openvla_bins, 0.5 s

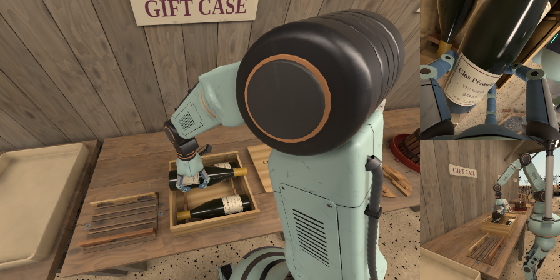R -61 160 612, 7 76 64, 21 62 -76, 71, tips 0 -69 145, 24 21 145, -24 19 144. Base. Camera 1563, 0 -66 -75

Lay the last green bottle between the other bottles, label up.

128 164 169 129 127 126 101 128 128 128 128 128 128 128 128 128 128 128 128
